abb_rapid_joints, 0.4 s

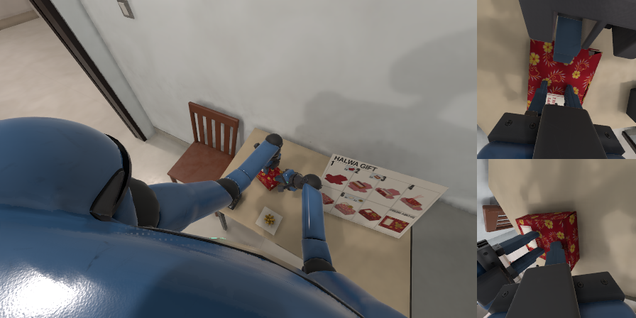R joints -14 10 81 31 -66 35, 547 9 59, 29 56 -78, -36 -69 -63, 0. L joints -15 28 63 4 -91 -103, 577 71 58, -2 -6 -100, -89 46 -1, 36. Torso joints 733. Base. Camera 91 28 866, 50 23 -84, 42 -91 0
T_ROB_R: MoveAbsJ [-14.1,9.9,80.7,31.0,-66.1,34.8], vmax, fine, tool0;
T_ROB_R: g_MoveTo 0.0;
T_ROB_L: MoveAbsJ [-14.6,28.0,62.6,3.6,-91.0,-102.8], vmax, fine, tool0;
T_ROB_L: g_MoveTo 35.6;
Set_torso [733.4];
Set_base [0.0,0.0,0.0];

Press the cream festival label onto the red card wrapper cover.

T_ROB_R: MoveAbsJ [-14.3,10.1,79.8,30.4,-66.0,35.0], vmax, fine, tool0;
T_ROB_L: MoveAbsJ [-14.1,27.9,62.4,3.3,-90.9,-103.0], vmax, fine, tool0;
T_ROB_L: g_MoveTo 36.0;
Set_base [-0.2,0.1,0.0];
